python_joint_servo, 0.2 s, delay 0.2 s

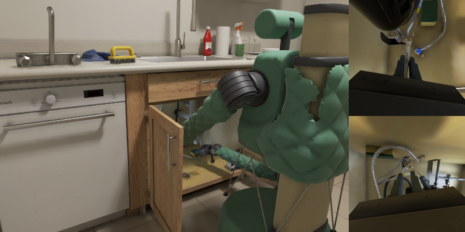R joints 1 1 -11 93 -5 -26 -11, 803 -124 93, 92 13 -38, -25 93 -27, 20. L joints 47 2 -28 43 52 -70 87, 996 7 125, 12 -54 -83, -96 16 -24, 12. Torso joints 282. Base. Camera -659 986 906, 82 -50 -28, -52 -85 1
right.servo_j([0.023, 0.019, -0.191, 1.616, -0.084, -0.447, -0.184])
right.gripper.move(0.020)
left.servo_j([0.820, 0.041, -0.482, 0.743, 0.908, -1.227, 1.511])
left.gripper.move(0.012)
torso.move(0.282)
base.move(0.000, 0.000, 0.000)

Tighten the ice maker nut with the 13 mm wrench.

left.servo_j([0.814, 0.046, -0.476, 0.752, 0.918, -1.236, 1.505])
left.gripper.move(0.000)
